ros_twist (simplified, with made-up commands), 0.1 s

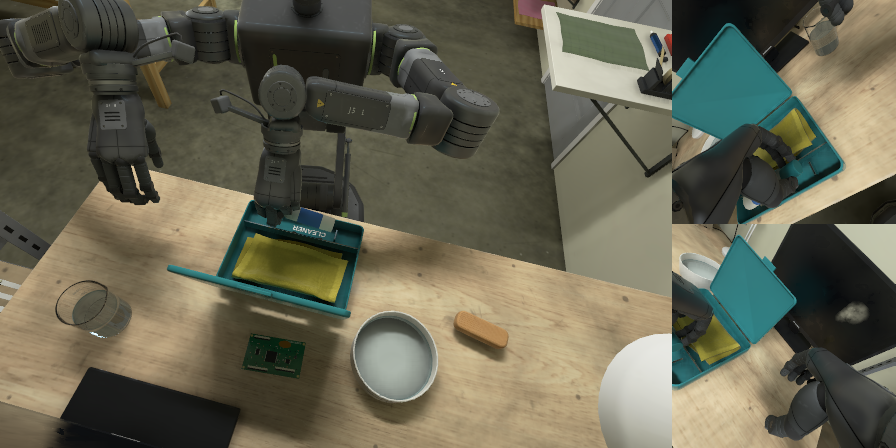R 477 -227 162, 4 0 -100, 99 14 4, 60, tips 15 9 125, 21 84 126, 4 84 125, -13 85 122, -28 87 109. L 466 -29 79, -14 9 -99, -98 16 15, 16, tips 17 -28 124, 27 -59 126, 8 -60 125, -11 -43 56, -22 -42 51. Base. Camera 819 49 636, -50 5 -86, -2 100 8

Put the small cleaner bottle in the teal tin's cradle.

right_twist: {linear: {x: 0.000, y: 0.000, z: 0.000}, angular: {x: 0.00, y: 0.00, z: 0.00}}
right_gripper: {position: 0.059}
right_thumb: {thumb_x: 0.000, thumb_y: 0.000, thumb_z: 0.000}
right_index: {index_x: 0.000, index_y: 0.000, index_z: 0.000}
right_middle: {middle_x: 0.000, middle_y: 0.000, middle_z: 0.000}
right_ring: {ring_x: 0.000, ring_y: 0.000, ring_z: 0.000}
right_little: {little_x: 0.000, little_y: 0.000, little_z: 0.000}
left_twist: {linear: {x: 0.000, y: 0.000, z: 0.000}, angular: {x: 0.00, y: 0.00, z: 0.00}}
left_gripper: {position: 0.001}
left_thumb: {thumb_x: 0.000, thumb_y: 0.000, thumb_z: 0.000}
left_index: {index_x: 0.000, index_y: 0.000, index_z: 0.000}
left_middle: {middle_x: 0.000, middle_y: 0.000, middle_z: 0.000}
left_ring: {ring_x: 0.000, ring_y: 0.000, ring_z: 0.000}
left_little: {little_x: 0.000, little_y: 0.000, little_z: 0.000}
cmd_vel: {linear: {x: 0.000, y: 0.000}, angular: {z: 0.00}}
